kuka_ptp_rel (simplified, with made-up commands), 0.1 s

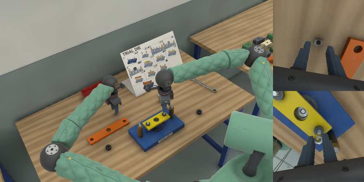R joints 105 30 -91 117 104 -90 -161, 614 12 148, 0 0 -100, 93 -38 0, 16. L joints 97 44 -96 96 -86 88 -28, 829 229 43, 0 0 -100, -98 -18 0, 32. Torso joints 496. Base. Camera -199 479 1147, 68 -27 -68, -42 -91 -7

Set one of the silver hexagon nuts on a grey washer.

R: PTP_REL {A1 -0.19, A2 -0.01, A3 -0.54, A4 0.21, A5 -0.47, A6 0.53, A7 0.11}
R: GRIP(0.0)
L: PTP_REL {A1 -0.44, A2 0.02, A3 -0.21, A4 0.14, A5 -0.39, A6 -0.51, A7 0.12}
